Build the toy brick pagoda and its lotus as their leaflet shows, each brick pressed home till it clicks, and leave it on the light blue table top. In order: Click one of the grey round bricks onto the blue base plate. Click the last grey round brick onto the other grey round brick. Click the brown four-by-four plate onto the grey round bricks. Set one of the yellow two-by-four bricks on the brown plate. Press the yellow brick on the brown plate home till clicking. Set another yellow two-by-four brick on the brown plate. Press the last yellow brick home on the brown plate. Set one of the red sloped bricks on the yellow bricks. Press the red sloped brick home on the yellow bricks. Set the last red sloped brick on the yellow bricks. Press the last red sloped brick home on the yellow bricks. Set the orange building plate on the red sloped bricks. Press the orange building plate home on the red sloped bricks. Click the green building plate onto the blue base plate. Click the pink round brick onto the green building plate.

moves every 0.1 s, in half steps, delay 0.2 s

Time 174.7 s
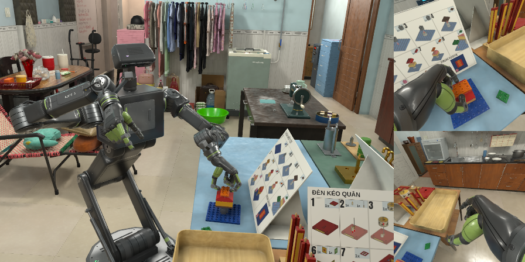C519 R453595496564577491486500401054t515500624i514594625m507543574r490540566l479539560e355588527 L527657533492592462403501523026t517482609i516426610m506455563r490457556l478458551e525638629

L503478501504500500500t500513511m500500506r500501503l501501503
L504478500509500500500m500500505r500500502
L509482500512500498500m500501504r500502503l500500502
L512484498514500497500t499501500r500502503l500500502
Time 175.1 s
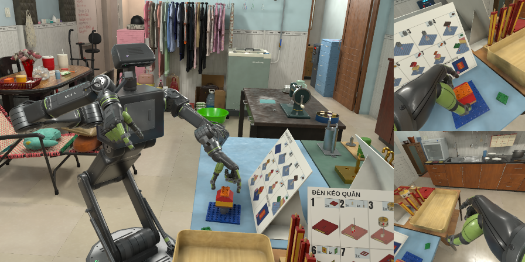C519 R453595496564577491486500401054t515500624i514594625m507543574r490540566l479539560e355588527 L528653533492593465403500523054t516500624i515406625m506456572r490459561l478461555e525635627

L517488497516500496500t499501500m500500501r500501503
L517490497516500496500m500500501r500500502l501500502
L517494497516500496500
L520496498516500496500r500499501
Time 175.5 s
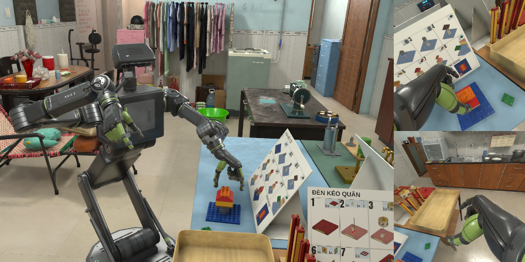C519 R453595496564577491486500401054t515500624i514594625m507543574r490540566l479539560e355588527 L531651532495597476403500523054t515501624i515406625m506456574r490460565l478461558e524629623

L519498496514500497500l500500501
L519498496514500497500
L517498497516500496500
L520498498516500496500
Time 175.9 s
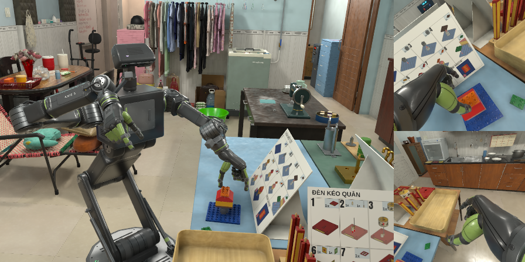C519 R453595496564577491486500401054t515500624i514594625m507543574r490540566l479539560e355588527 L536651532497599487403500523054t515501624i515406625m506457574r490460566l478460559e521624618

L517502497514500497500
L513504499514500497500
L507502501
hold
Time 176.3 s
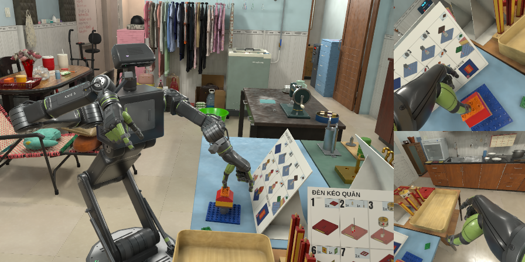C519 R453595496564577491486500401054t515500624i514594625m507543574r490540566l479539560e355588527 L539652531500600499403500523054t515501624i515406625m506457574r490460566l478461559e518620614

L502496503500500500500
hold
L499498503
hold
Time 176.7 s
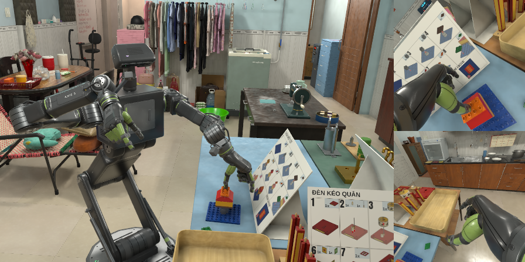C519 R453595496564577491486500401054t515500624i514594625m507543574r490540566l479539560e355588527 L540652531500600500403500523054t515501624i515406625m506457574r490460566l478461559e517619613

L502502503
L503504505
L503506505
L502508503
L502508503
